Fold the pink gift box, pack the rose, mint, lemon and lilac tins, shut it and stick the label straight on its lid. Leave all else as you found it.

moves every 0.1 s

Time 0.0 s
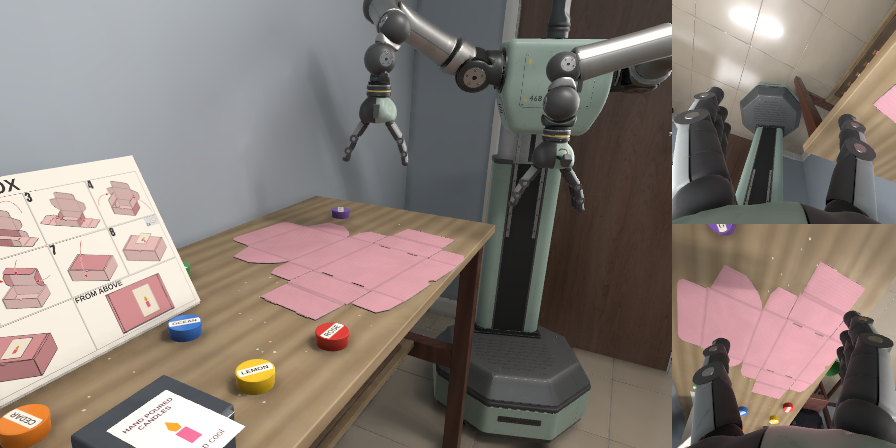C518 R525549557501600501599500485126t500425645i523574647m500574647r477574647e530452628 L628571536500600500401500515126t500576645i523426647m500426647r477426647e697473544

R501499501 L501499501
R501497501 L501497501
R501491501e501493497 L501492501e498494500
R502484501e500485497 L502485501e499486500
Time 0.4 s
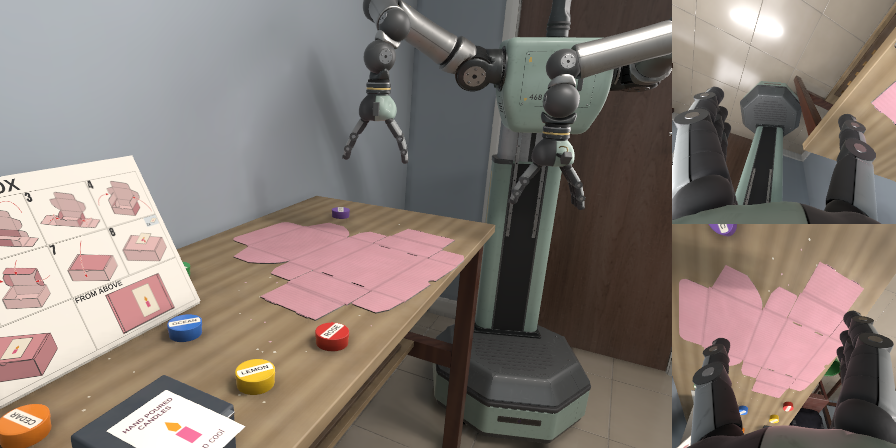C518 R524546557501600501599499485126t500425645i523574647m500574647r477574647e530451628 L628568536501600500401501515126t500576645i523426647m500426647r477426647e697472544

R502478501e500479497 L502479501e499480500
R502474502e501477498 L502475501e498477501
R501473502e502477498 L501473501e499477501
R501476501e502478497 L501475501e498479501
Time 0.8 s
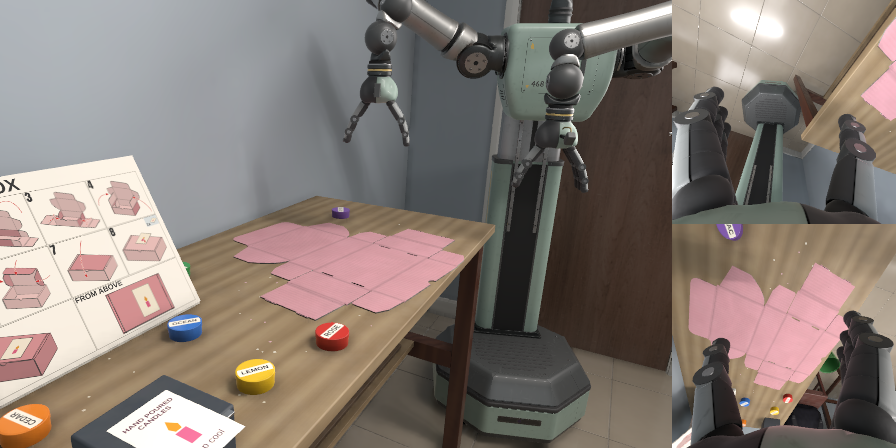C518 R525535557501600501599499485126t500425645i523574647m500574647r477574647e530441628 L628558536500600500401500515126t500576645i523426647m500426647r477426647e697462545

R501479501e501480497 L501479501e498482500
R501479501e500480497 L501480501e498481500
R501478501e500480497 L501479501e498480500
R502478501e501479497 L501478501e498480500
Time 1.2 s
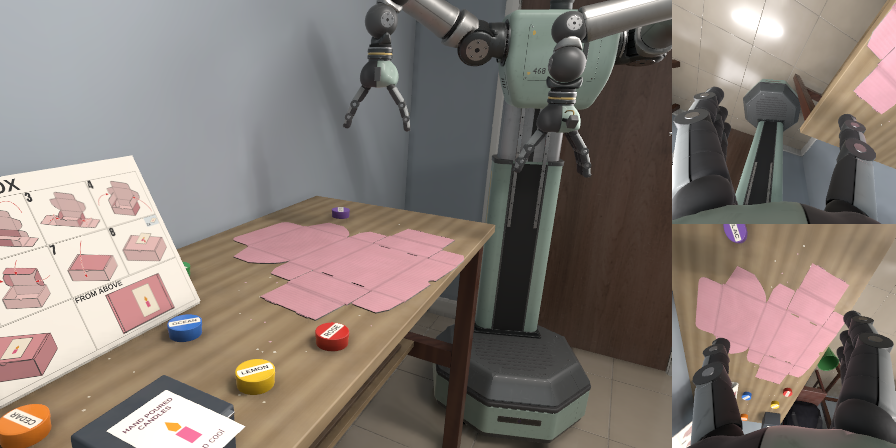C518 R525526557501600501599499485126t500425645i523574647m500574647r477574647e530432628 L628549536501600500401501515126t500576645i523426647m500426647r477426647e697453545

R502478501e501479497 L501479501e498480500
R501479501e500480497 L502480501e498481500
R501479501e500479497 L501479501e498480500
R501483502e500481496 L501483501e497482500
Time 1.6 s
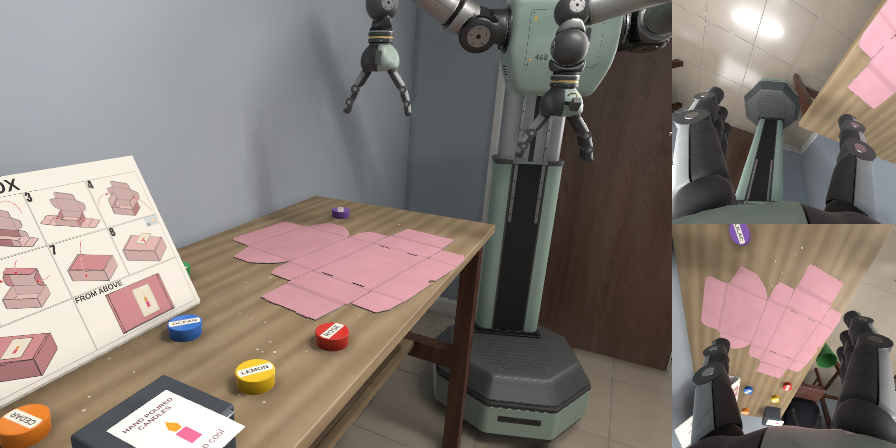C518 R525518557501600501599499485126t500425645i523574647m500574647r477574647e530423628 L628541536500600500401500515126t500576645i523426647m500426647r477426647e697444545

R501488501e500486496 L501489501e497488500
hold
R502498501
hold
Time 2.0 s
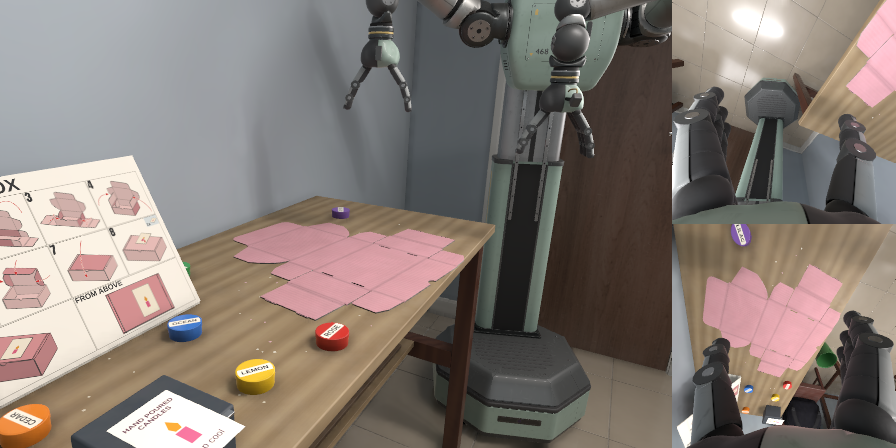C518 R525516557501600501599499485126t500425645i523574647m500574647r477574647e530420628 L628539536501600500401501515126t500576645i523426647m500426647r477426647e696441544

hold
hold
L502498502493500501500
L502499503485500502500
L502499503482500503500
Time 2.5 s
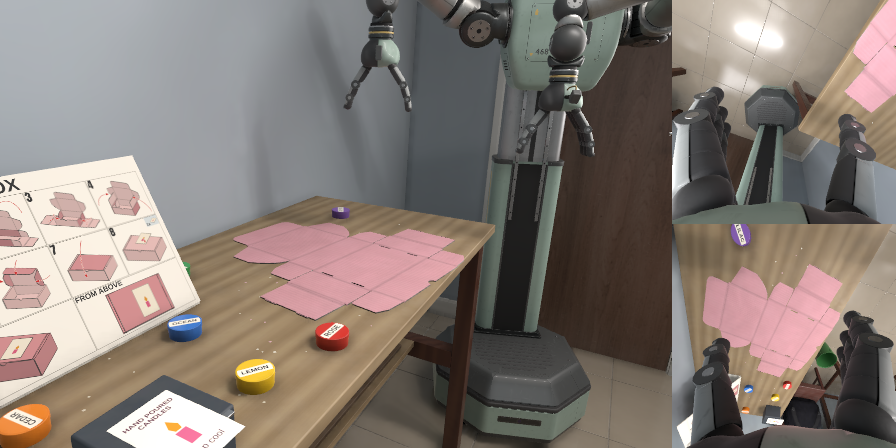C518 R525516557501600501599499485126t500425645i523574647m500574647r477574647e530420628 L628538536500600493401501515126t500576645i523426647m500426647r477426647e697439545

L502499503482500503500
L501499503483500503500
L501500503483500503500
L501500503483500503500e481489510
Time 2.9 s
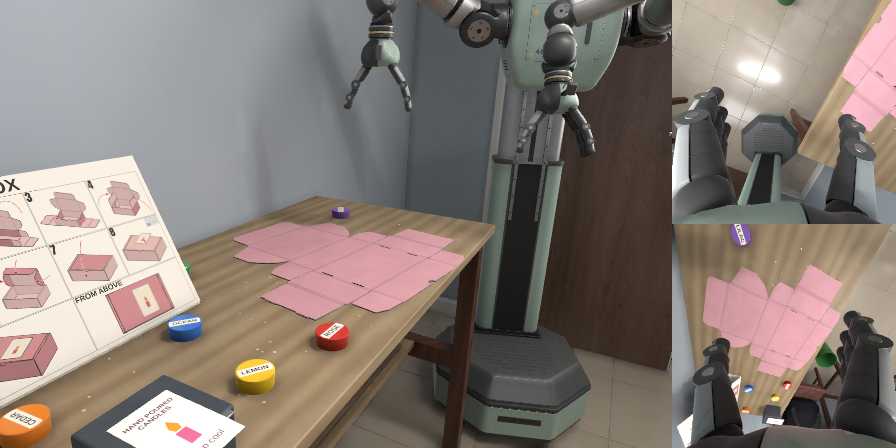C518 R525516557501600501599499485126t500425645i523574647m500574647r477574647e530420628 L628538536495594467401500515126t500576645i523426647m500426647r477426647e694437546

L502500503483500503500e475485515
L502500503483500502500
L502501503483500502500
L501501503483500503500
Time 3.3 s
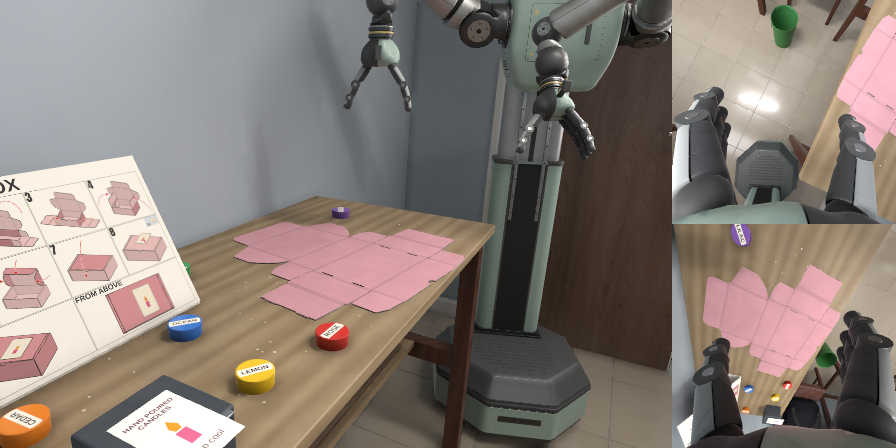C518 R525516557501600501599499485126t500425645i523574647m500574647r477574647e530420628 L628538537491581441401501515126t500576645i523426647m500426647r477426647e683433553

L501500502484500503500
L502500502490500502500
L501499501
hold
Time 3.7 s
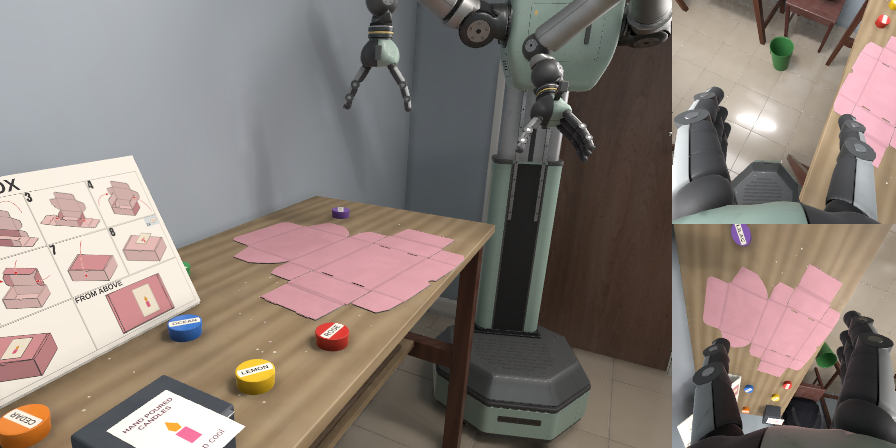C518 R524516557501600501599499485126t500425645i523574647m500574647r477574647e530420628 L628538537489571430401500515126t500576645i523426647m500426647r477426647e674434557

hold
hold
hold
L502498502
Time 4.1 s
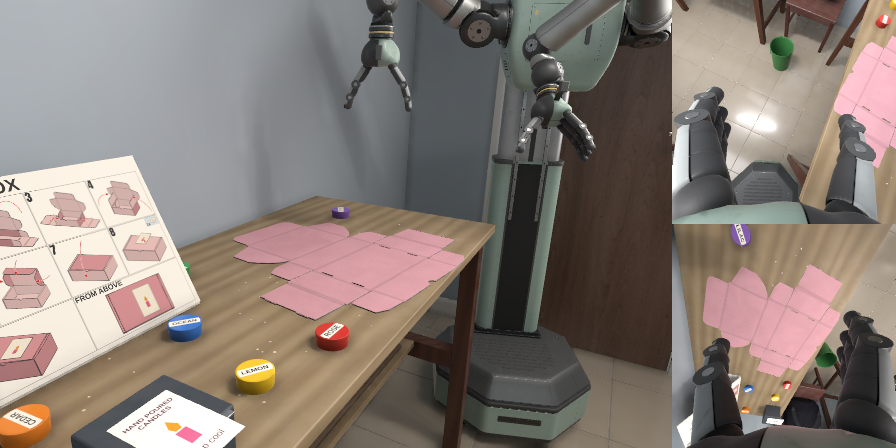C518 R525516557501600501599499485126t500425645i523574647m500574647r477574647e530420628 L628538536489571430401500515126t500576645i523426647m500426647r477426647e674434557

L502498503
hold
hold
hold
B501501499
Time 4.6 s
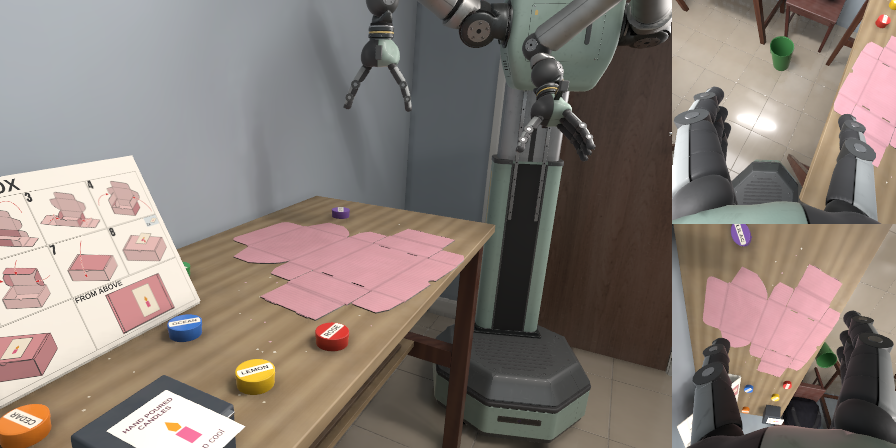C518 R525516557501600501599499485126t500425645i523574647m500574647r477574647e530420628 L628538537489571430401500515126t500576645i523426647m500426647r477426647e674434557

B502503496
B504507491
B507511486
L503499500 B510515481
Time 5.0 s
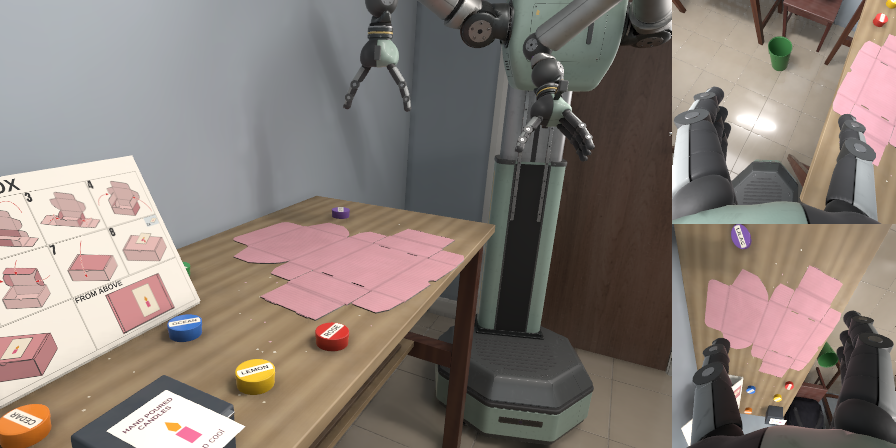C518 R524516558501600501599499483126t500425645i523574647m500574647r477574647e532420629 L627538536488571430401500517126t500576645i523426647m500426647r477426647e675434555

B513518477
B515521472
B517524467
B519527463
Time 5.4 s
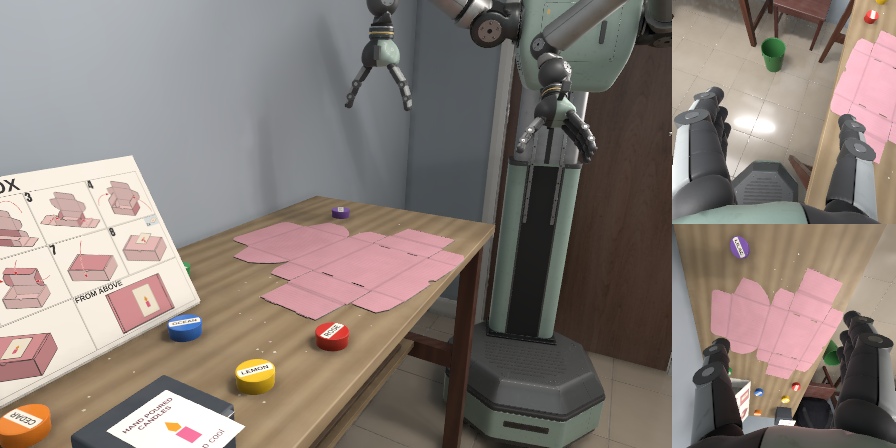C518 R525516562501600501597500476126t500425645i523574647m500574647r477574647e538420632 L626538532483571431403500525126t500576645i523426647m500426647r477426647e674434546

B522531458
B525534454
B527537451
B528539448
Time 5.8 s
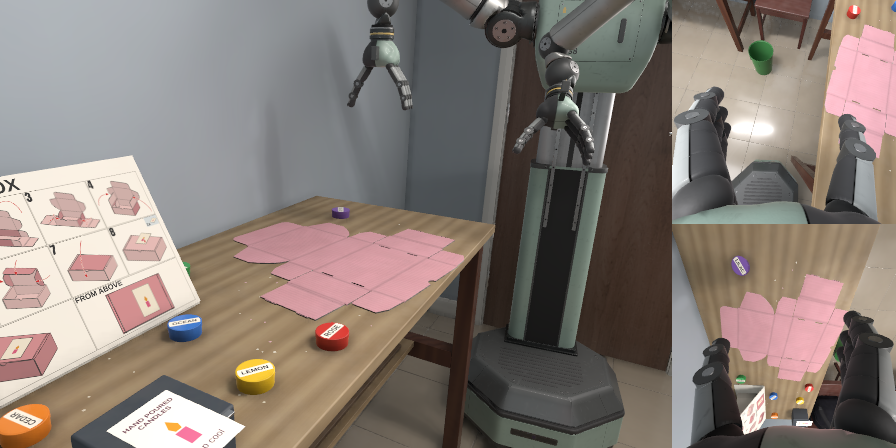C518 R527516570501600500592499461126t500425645i523574647m500574647r477574647e549420637 L622538525472571435408500539126t500576645i523426647m500426647r477426647e672434533

B530541444
B533544440
B535546437
B537549433
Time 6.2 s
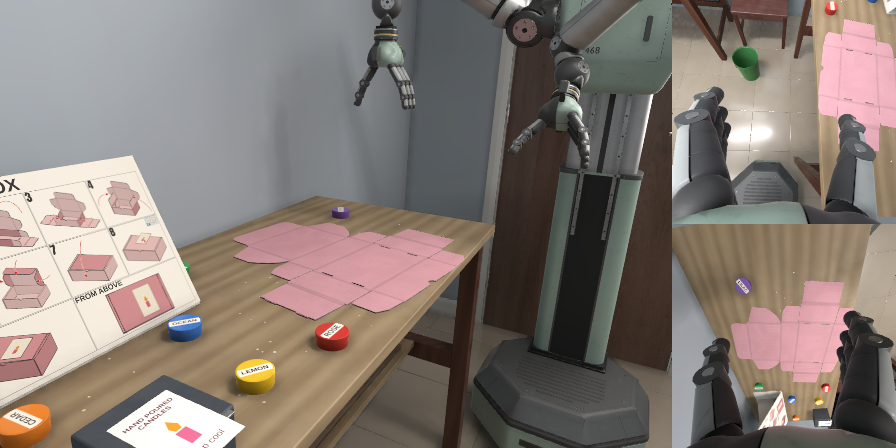C518 R530516579501600500584499445126t500425645i523574647m500574647r477574647e564420641 L616538518461571441416500555126t500576645i523426647m500426647r477426647e667434516

B538551430
B540553428
B541554425
B542554425
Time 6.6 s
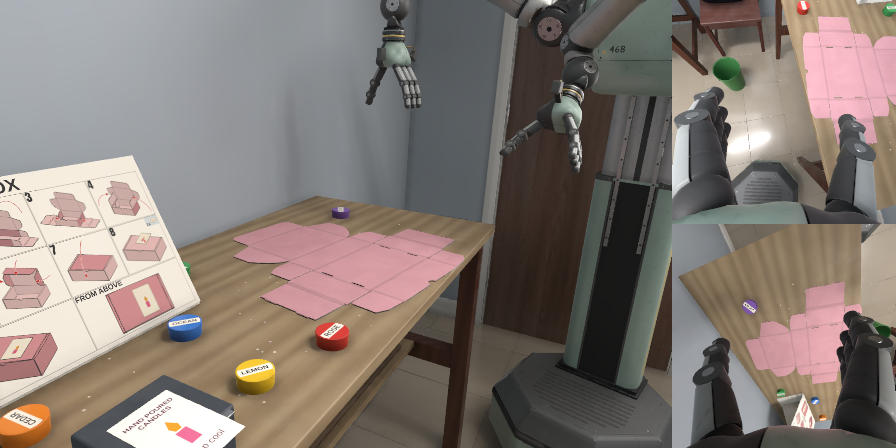C518 R537516588501600500570499429126t500425645i523574647m500574647r477574647e583420642 L607538510449571451430500572126t500576645i523426647m500426647r477426647e656434498

B544557422
B544557422
B544558420
B545558419
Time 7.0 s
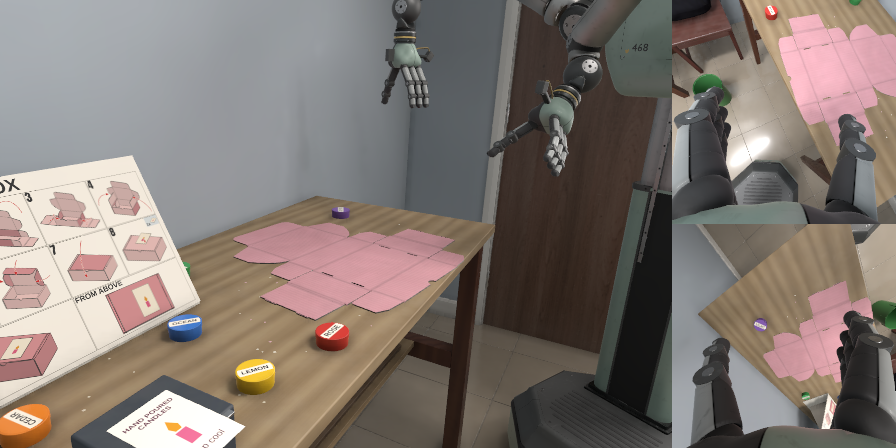C518 R545516597501600500551499414126t500425645i523574647m500574647r477574647e604420638 L595538504439571464450500586126t500576645i523426647m500426647r477426647e640434481

B545559419
B546559419
B547560417
B546558418
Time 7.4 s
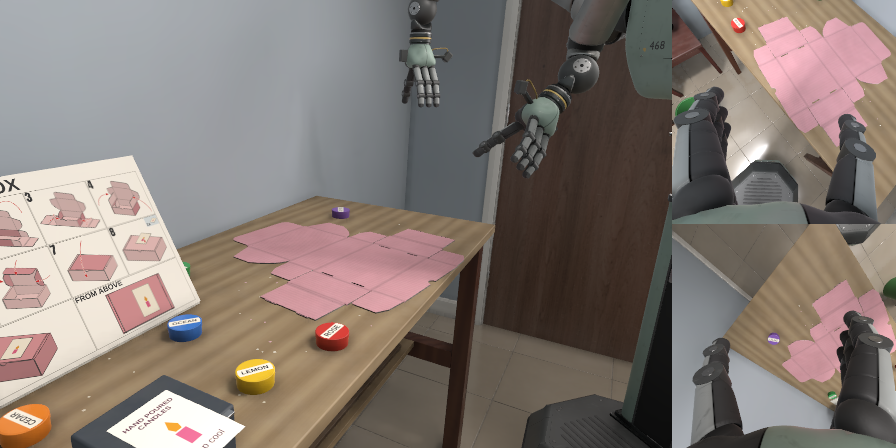C518 R557516603501600500528499404126t500425645i523574647m500574647r477574647e623420628 L582538501432571481473500596126t500576645i523426647m500426647r477426647e619434467

B545559418
B545559419
B544557421
B544556422
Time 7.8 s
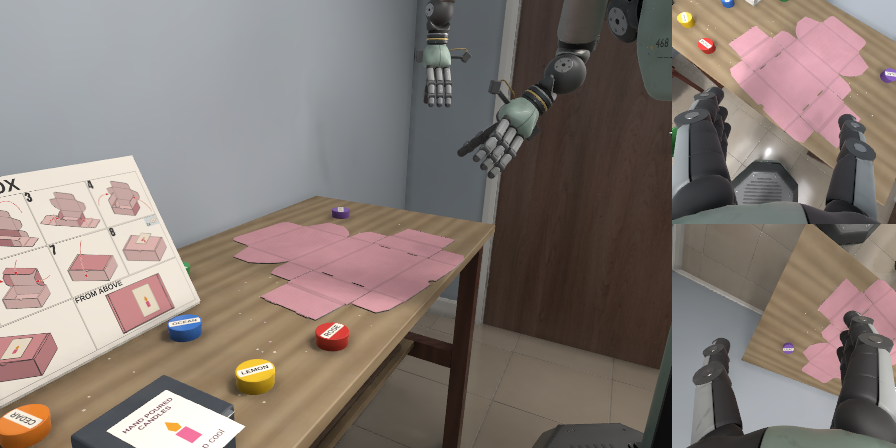C518 R570516607501600499503499400126t500425645i523574647m500574647r477574647e640420615 L569538502429571498497500600126t500576645i523426647m500426647r477426647e597434460

B542555424
B541555425
B540553427
B539551430
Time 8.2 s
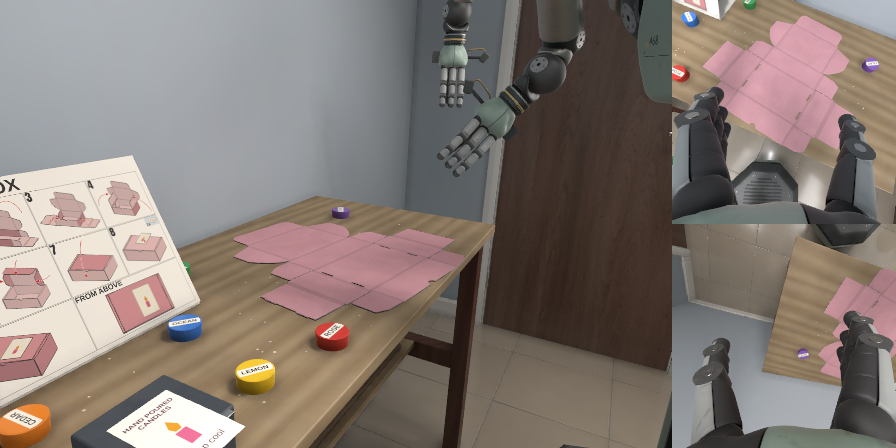C518 R582516608501600499480499402126t500425645i523574647m500574647r477574647e652420599 L557538505431571514520500598126t500576645i523426647m500426647r477426647e575434458

B537549433
B535547436
B534545439
B531542442
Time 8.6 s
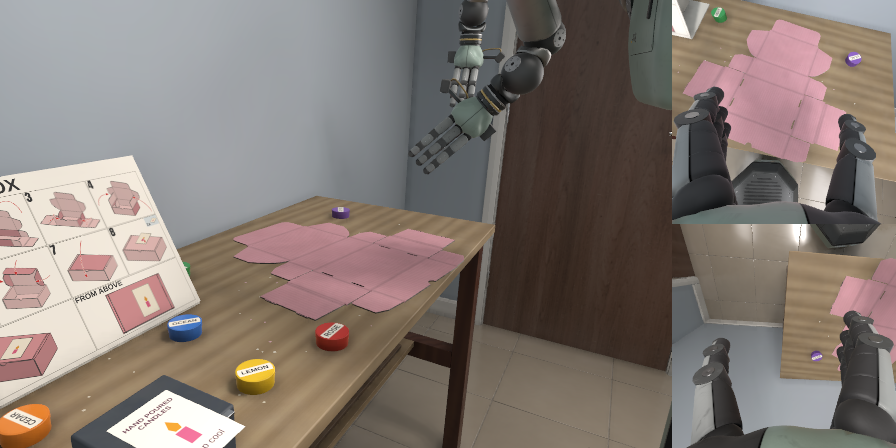C518 R590516606501600499463499407126t500425645i523574647m500574647r477574647e659420583 L548538510434571526537500593126t500576645i523426647m500426647r477426647e555434460

B529539446
B527537450
B525535453
B522532458
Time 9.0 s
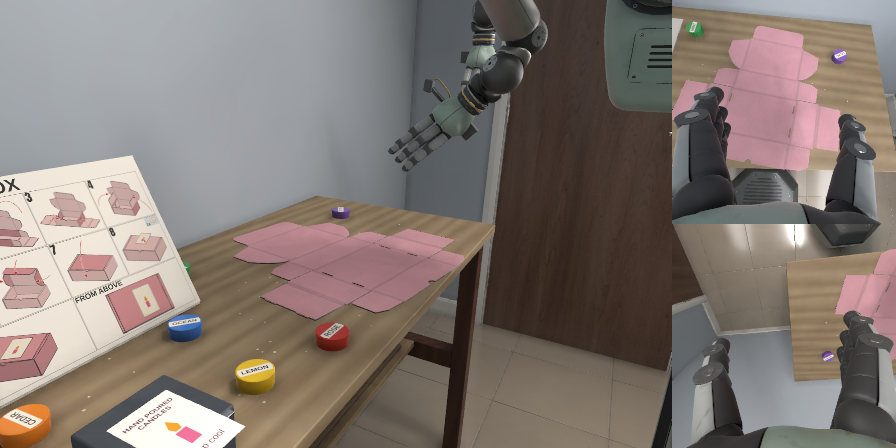C518 R599516603500600499449499414126t500425645i523574647m500574647r477574647e663420570 L541538515439571536551500586126t500576645i523426647m500426647r477426647e541434465

B520528462
B518525466
B516522470
B513519475
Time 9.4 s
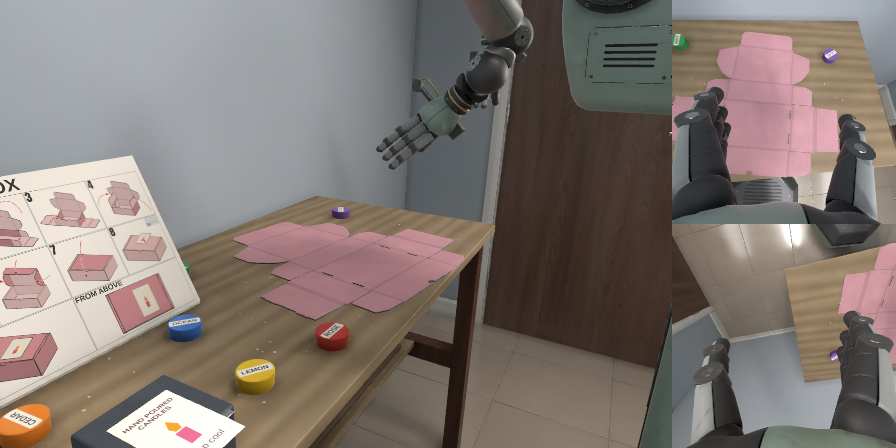C518 R604516600500600499439499421126t500425645i523574647m500574647r477574647e664420561 L536538520444571543561500579126t500576645i523426647m500426647r477426647e532434469

B511516479
B508512485
B505508490
B503504494
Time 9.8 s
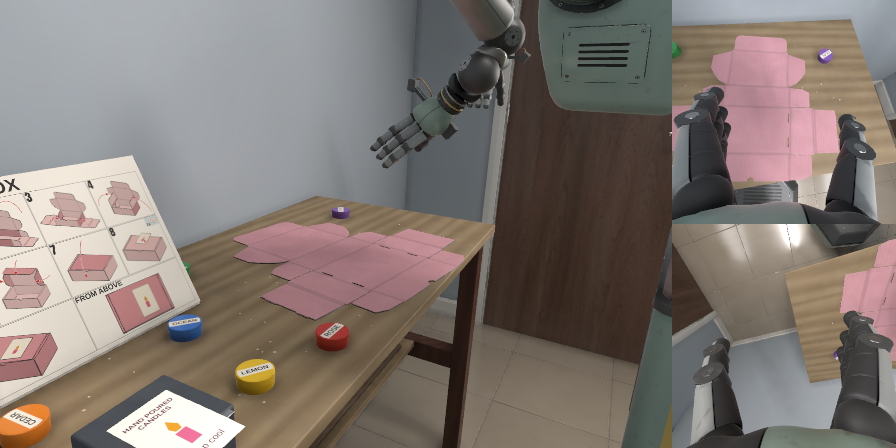C518 R606516599500600499435499424126t500425645i523574647m500574647r477574647e664420557 L535538522446571546565500576126t500576645i523426647m500426647r477426647e527434472

hold
hold
hold
hold
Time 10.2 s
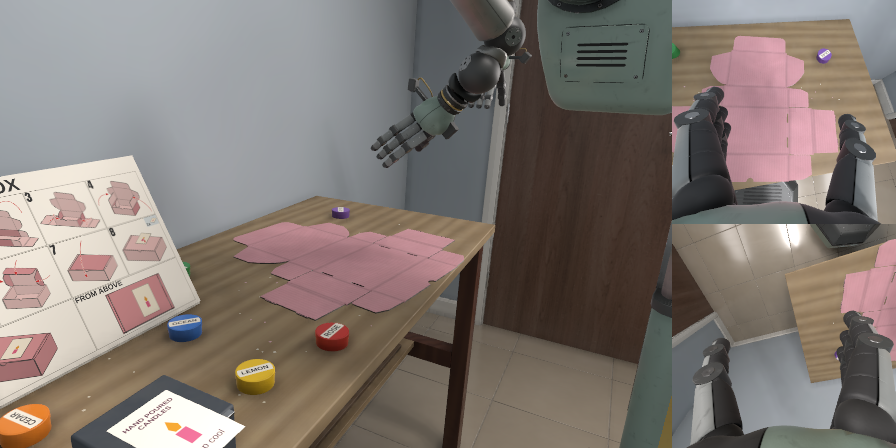C518 R607516599500600499435499424126t500425645i523574647m500574647r477574647e664420557 L535538522447571546566500575126t500576645i523426647m500426647r477426647e527434472

hold
R500499498
R502500499500501500500
R506501501501503500500
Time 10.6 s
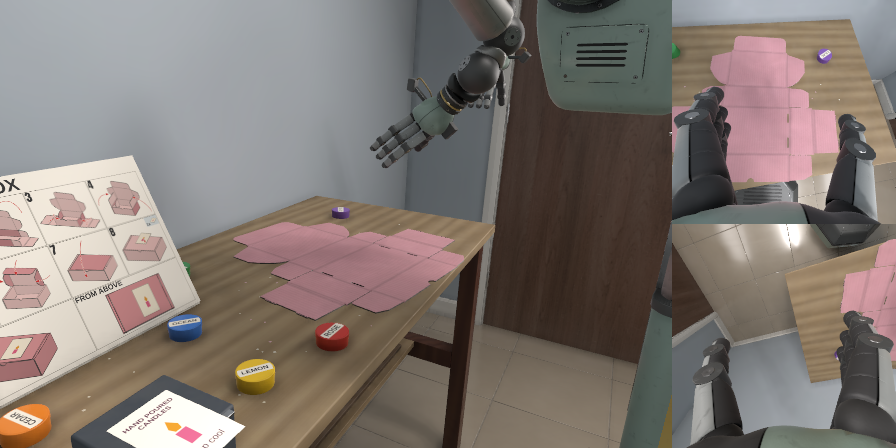C518 R607516599500600499434499425126t500425645i523574647m500574647r477574647e664420557 L534538522447571546566500575126t500576645i523426647m500426647r477426647e527434472

R510503502501504501500
R514505502502506501500e510505499
R517507503502508501500e512505498
R519509503502509502500e515507497
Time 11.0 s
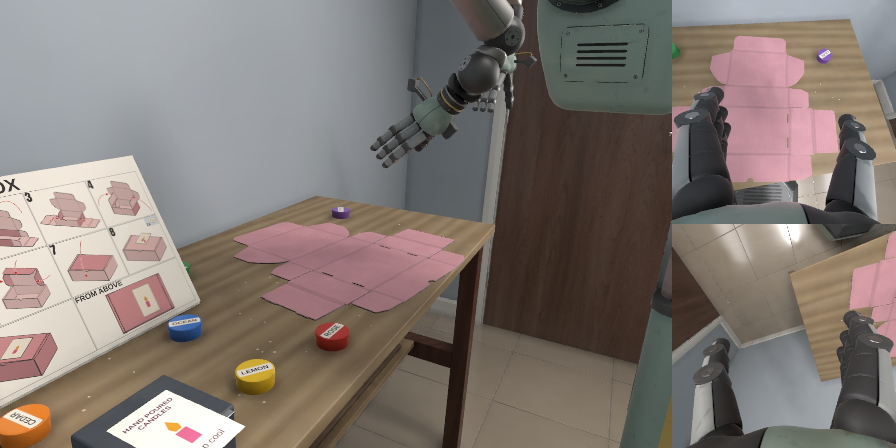C518 R612519601499600501428500431126t500425645i523574647m500574647r477574647e669422556 L535538522447571546566500575126t500576645i523426647m500426647r477426647e527434472

R521513502502510502500e518511497
R522516501502511502500e519514498
R522520499501513502500e520517498
R520524496501513503500e520520498
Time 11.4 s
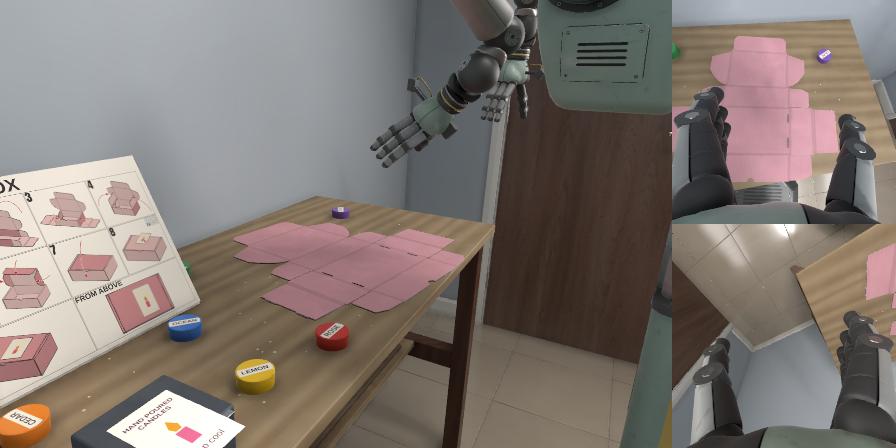C518 R622526602496600504417499444126t500425645i523574647m500574647r477574647e679428554 L535538522447571546566500575126t500576645i523426647m500426647r477426647e527434472

R516528493501513503500e520524498
R512532489500514504500
R507535486499513504500
R499538482499513505500e515536500
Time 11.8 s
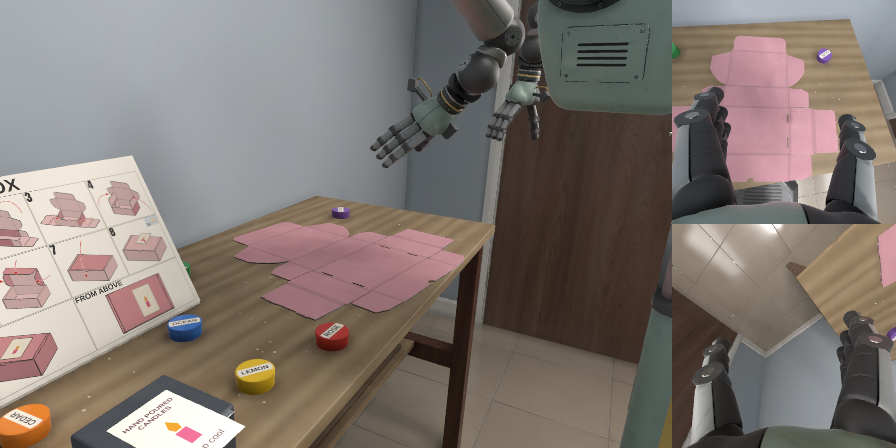C518 R627540598491600505408494462126t500425645i523574647m500574647r477574647e687439553 L535538522447571546566500575126t500576645i523426647m500426647r477426647e527434472

R492539479499512505500e512540501
R483539475498511506500e508542502
R475538471498510506500e502542504
R466535468498509506500e496540506
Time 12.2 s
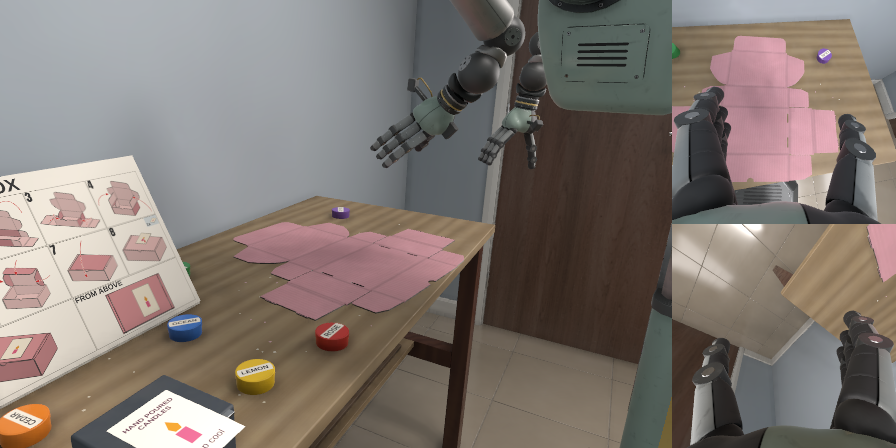C518 R620558589484599504403485479126t500425645i523574647m500574647r477574647e691456554 L535538522447571546566500575126t500576645i523426647m500426647r477426647e527434472

R460532465498507506500e491540508
R456528463498506506500e486539508
R451523462498504506500e480536510
R449517461499503506500e474531511
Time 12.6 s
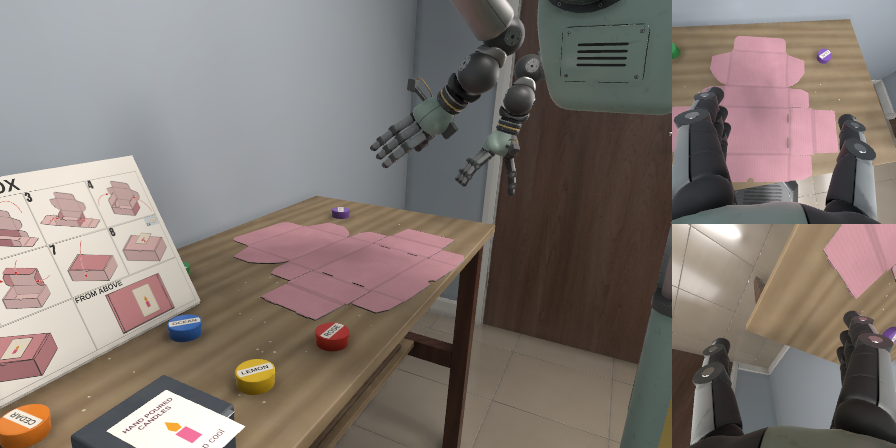C518 R600571573476597502404476489126t500425645i523574647m500574647r477574647e685473557 L535538522447571546566500575126t500576645i523426647m500426647r477426647e527434472

R449512460500502505500e471527512
R451507460500501505500e468522512
R453503461501500505500e467517512
R457499463502499505500e466512511
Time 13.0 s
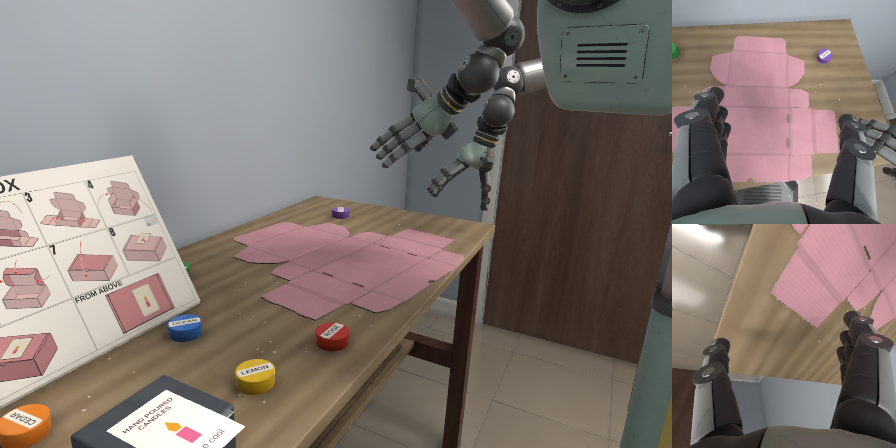C518 R578574557468595503405469490126t500425645i523574647m500574647r477574647e671483563 L534538522447571546566500575126t500576645i523426647m500426647r477426647e527434472

R461496464502499505500e465507511
R466495467503498505500e466502510
R470494471504498504500e466500509
R475492474504498503500e467497508
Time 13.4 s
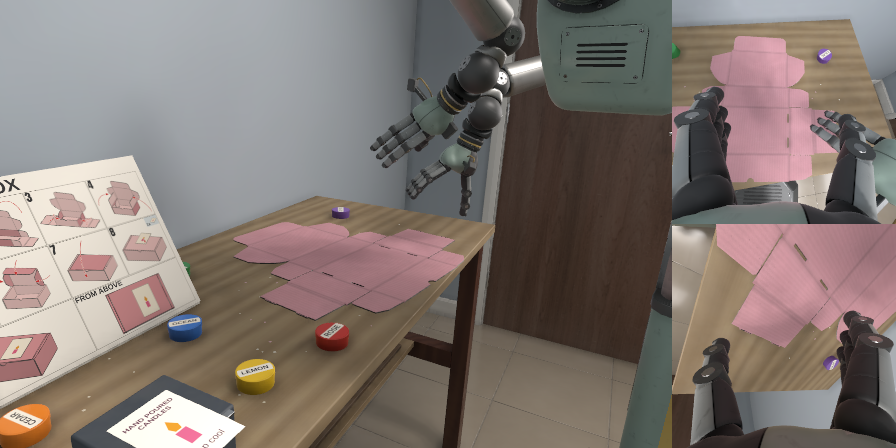C518 R562573543462592507408463487126t500425645i523574647m500574647r477574647e656484567 L535538522447571546566500575126t500576645i523426647m500426647r477426647e527434472

R479492476504498503500e468494507
R483493480504498503500e473493506
R487493484504499503500e476492504
R490493487504499502500e478491504
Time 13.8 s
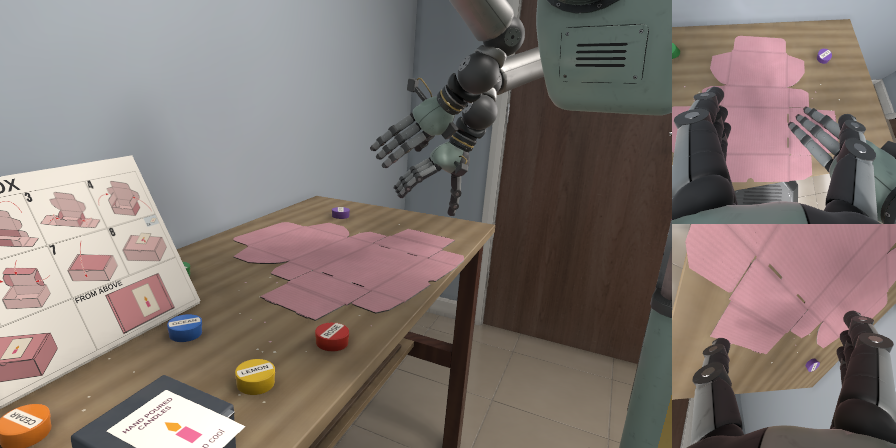C518 R555570536458590511410460482126t500425645i523574647m500574647r477574647e643481570 L535538522447571546566500575126t500576645i523426647m500426647r477426647e527434472

R492494489503499502500e482491503
R494495492503499502500e486492502
R496495494e489494501
R498497495502499501500e492496500
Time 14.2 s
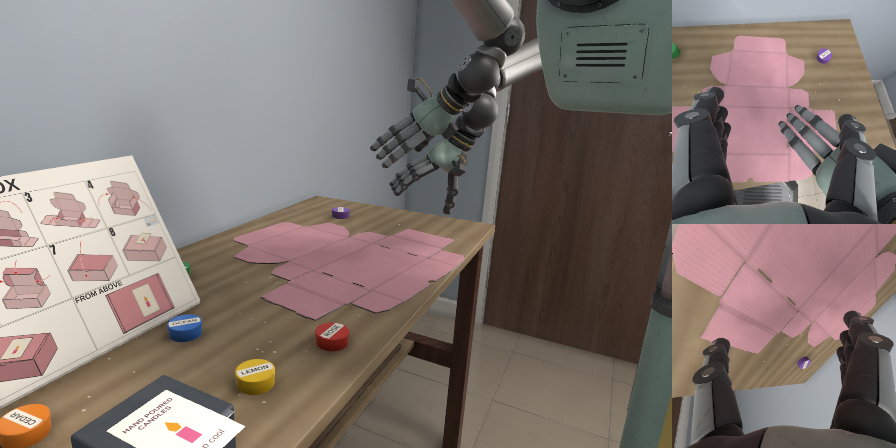C518 R551568532455588514411459479126t500425645i523574647m500574647r477574647e636478570 L535538522447571546566500575126t500576645i523426647m500426647r477426647e527434472

R498498497
hold
hold
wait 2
R501499498
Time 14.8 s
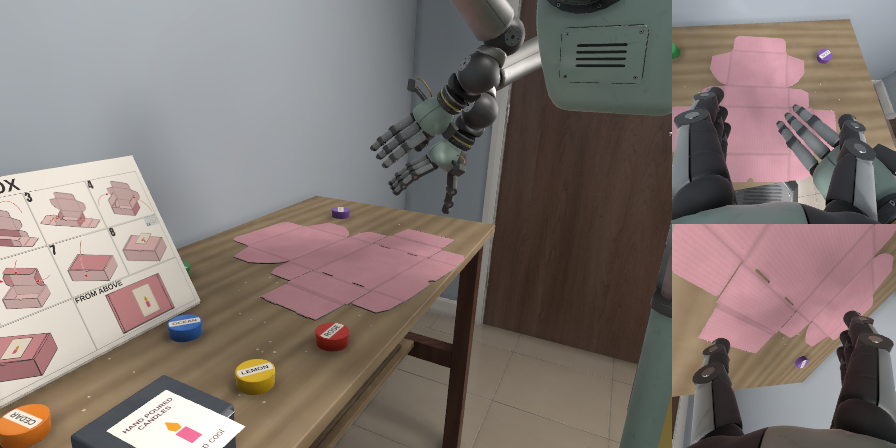C518 R551568531455588515412458478126t500425645i523574647m500574647r477574647e635478571 L535538522447571546566500575126t500576645i523426647m500426647r477426647e527434472

R501498497
hold
hold
hold
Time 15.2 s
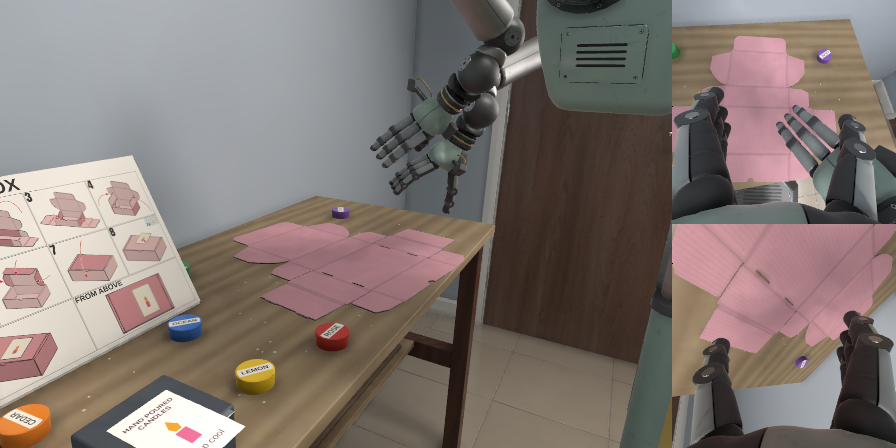C518 R551567531455588515412458478126t500425645i523574647m500574647r477574647e635477571 L535538522447571546566500575126t500576645i523426647m500426647r477426647e527434472

B497498502
B489491508
B481483514
B478481516
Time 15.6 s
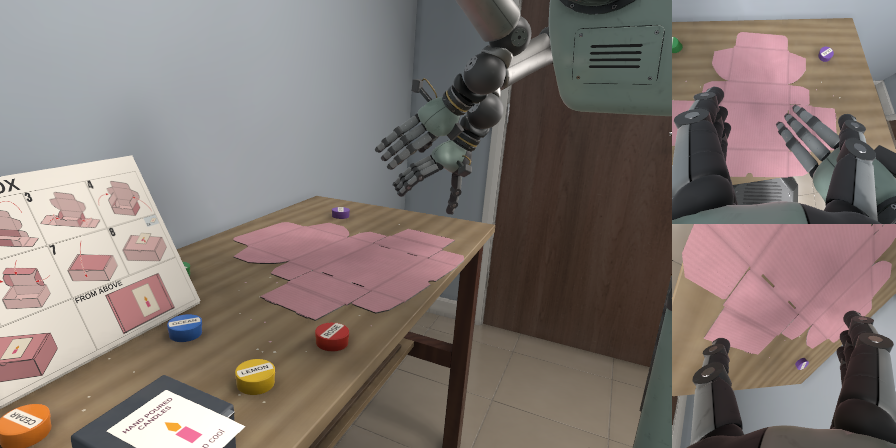C518 R555567529455588514412459476126t500425645i523574647m500574647r477574647e638477571 L538538520446571545563500577126t500576645i523426647m500426647r477426647e532434470

B484486511
hold
hold
hold
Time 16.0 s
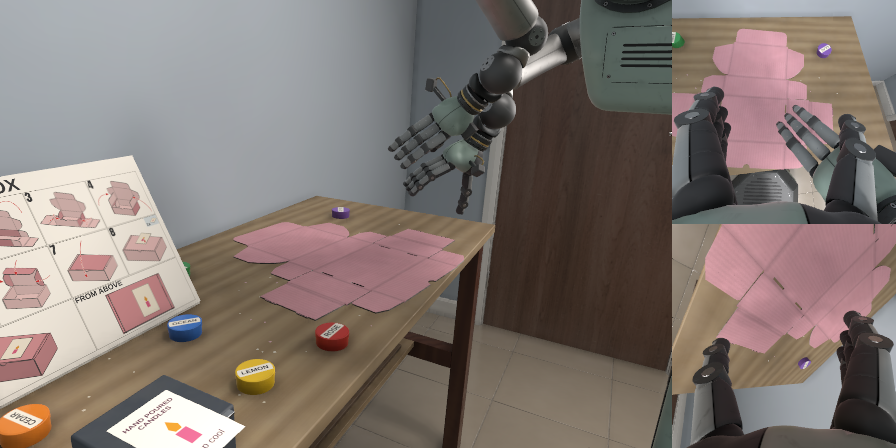C518 R559567529454588513413458475126t500425645i523574647m500574647r477574647e640478571 L543538519444570544563500578126t500576645i523426647m500426647r477426647e536434468

hold
hold
hold
hold
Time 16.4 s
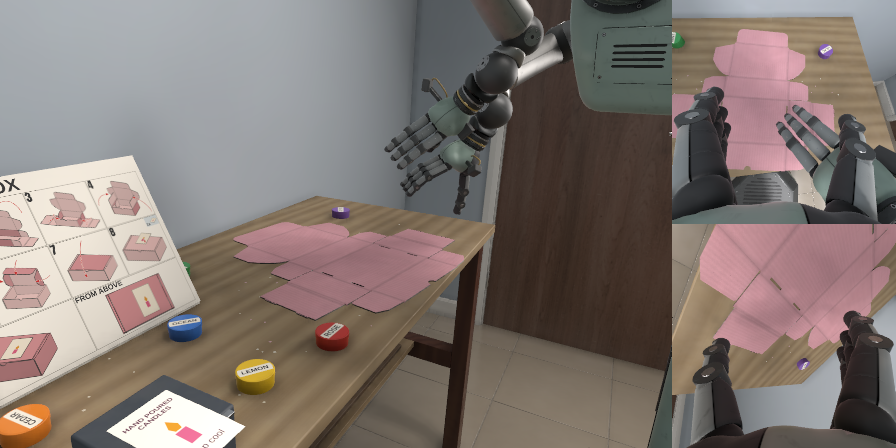C518 R558567528454588513413458475126t500425645i523574647m500574647r477574647e640477572 L542538519445571544563500578126t500576645i523426647m500426647r477426647e536434469

hold
hold
hold
R495503479498504502500t500503500i500497500m500497500r500497500 L481512497504494492500t500496500i500504500m500504500r500504500
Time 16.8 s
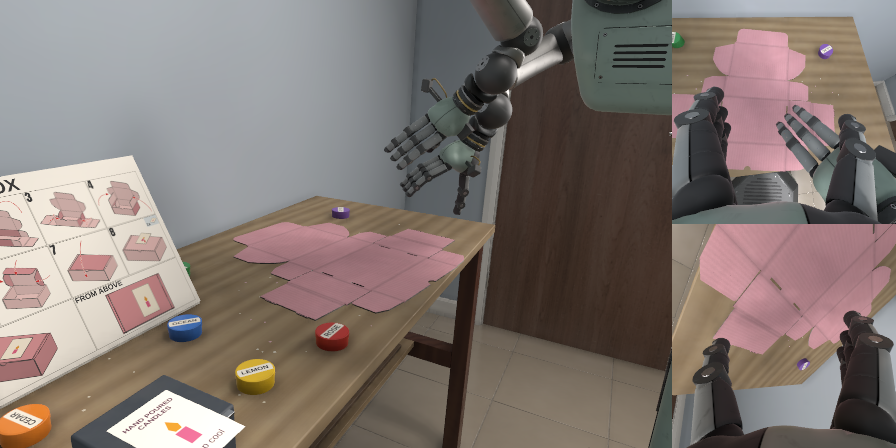C518 R557568528454588513413458476126t500425645i523574647m500574647r477574647e640478571 L541539519446571544562498579126t500576645i523426647m500426647r477426647e536434469

R492506459495509504500t500507500i500493500m500493500r500493500 L464525495508487484500t500493500i500507500m500507500r500507500
R487509450494510505500t500510500i500490500m500490500r500490500 L456530494509484480500t500490500i500510500m500510500r500510500
R486509450494510505500t500511500i500490500m500490500r500490500e457524483 L456528494509483479500t500489500i500510500m500510500r500510500
R488508451494510505500t500509499i500490499m500490499r500490499e457525479 L462525494508482478500t500490500i500511500m500511500r500511500
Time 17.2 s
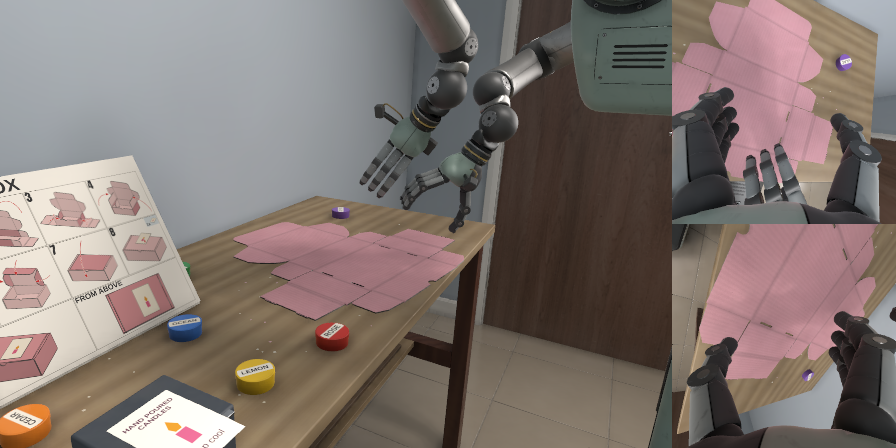C518 R553571510450586513413451491112t500434646i523564647m500564647r477564647e624487566 L524550517455579542540476588112t500566645i523436647m500436647r477436647e513442455

R489507452494510506500t500507500i500489500m500489500r500489500e460528473 L468522495506481477500t500492500i500511500m500511500r500511500
R490508452494511506500t500506500i500489500m500489500r500489500e462534468 L475518496503479478500t500494500i500511500m500511500r500511500
R490509451494511505500t500506500i500489500m500489500r500489500e464538461 L479515497502477478500t500494500i500511500m500511500r500511500
R489508452494510505500t500507500i500489500m500489500r500489500e473542456 L485511498500476478500t500494500i500511500m500511500r500511500
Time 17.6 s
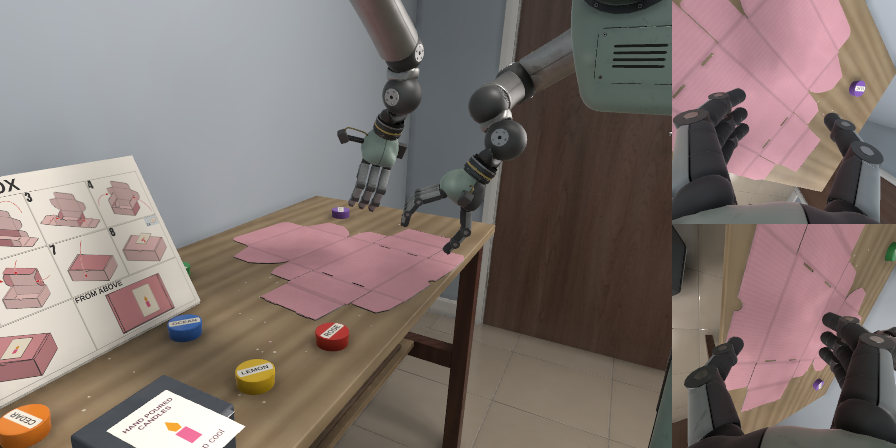C518 R547575487445583513418444511089t500442646i523549647m500549647r477549647e607502553 L512560516473590534494463593089t500557646i523451647m500451647r477451647e500450441

R489507455495509505500t500508500i500489500m500489500r500489500e489550454 L489509497499476480500t500493499i500511500m500511500r500511500
R494505471497506503500t500508499i500488500m500488500r500488500e500537469 L493507497497475482500t500492499i500510500m500510500r500510500
Rt500509499i500488500m500488500r500488500 L496505498496473484500t500491500i500505500m500505500r500505500
Rt500510500i500489500m500489500r500489500 L498505499495472486500t500490500i500504500m500504500r500504500
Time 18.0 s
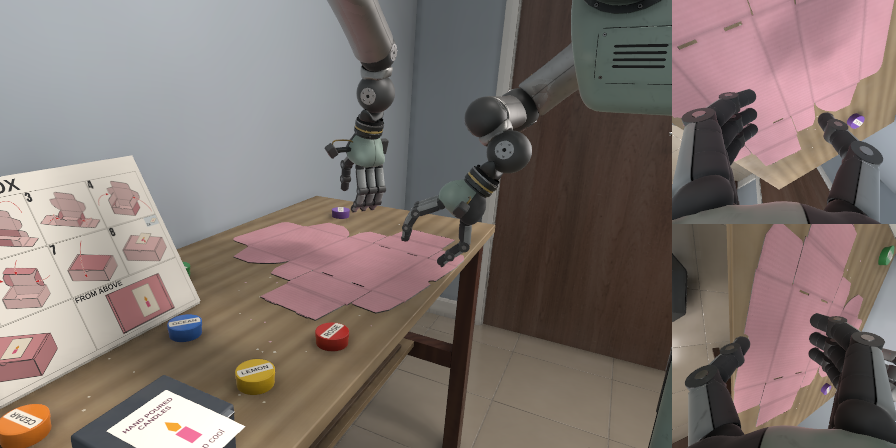C518 R544577477443581514421442519067t500451645i523536647m500536647r477536647e604517539 L509564514487597522450474583071t500549645i523460647m500460647r477460647e497457437

Rt500510500i500495500m500495500r500495500 L499506498494471488500t500490500
Rt500510500i500495500m500495500r500495500 L499505498494471490500t500495499i500505499m500505499r500505499
Rt500510500 L498505497494471491500t500502500i500501500m500501500r500501500
R501498498t500511500i500498500m500498500r500498500 L497506496495470492500t500501500
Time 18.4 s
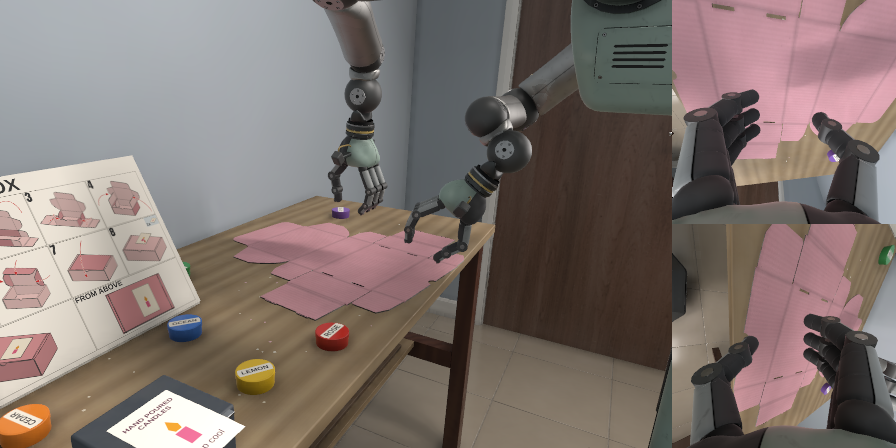C518 R544577478443581514421442519053t500460645i523531647m500531647r477531647e604516539 L508566514494599511420489558062t500543645i523464646m500464646r477464646e498463440

Rt500507499i500495499m500495499r500495499 L496508496495469494500t500497500
Rt500501500i500499500m500499500r500499500 L494510496495469495500t500489499i500504499m500504499r500504499e507511509
Rt500501500 L492511496496470496500t500499500i500499500m500499500r500499500e505513507
Rt500502500i500502500m500502500r500502500e499498502 L488514495497469498500t500498500e504516503
